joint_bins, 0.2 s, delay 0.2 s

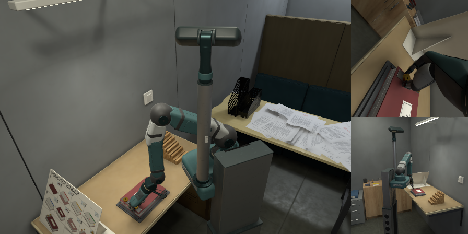R joints -82 53 126 -41 -34, 133 463 66, 35 12 -93, -31 95 1, 9, tips 11 28 124, 18 60 125, 6 44 71. Torso joints 879. Base. Camera -771 536 1188, 79 -28 -54, -36 -93 -4

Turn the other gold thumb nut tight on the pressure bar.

133 128 127 133 177 0 129 128 128 128 128 128 128 128 126 128 128 128 128
